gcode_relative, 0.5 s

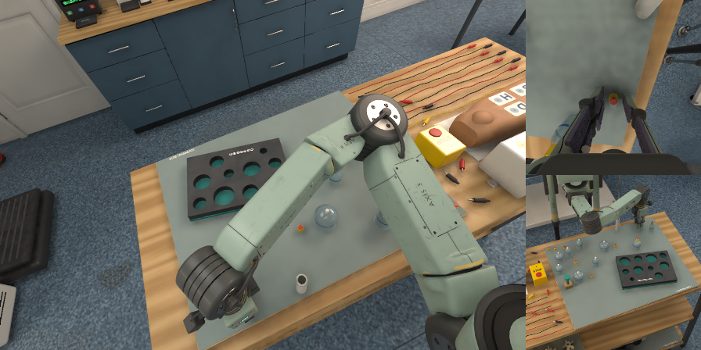R 392 337 36, 0 0 -100, -95 -31 0, 31. Base. Camera 296 251 624, 57 -5 -82, -25 -96 -11

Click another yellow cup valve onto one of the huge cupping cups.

G91 G1 X0.0 Y0.2 Z-2.0 A0.0 B0.0 C0.0 S0.0
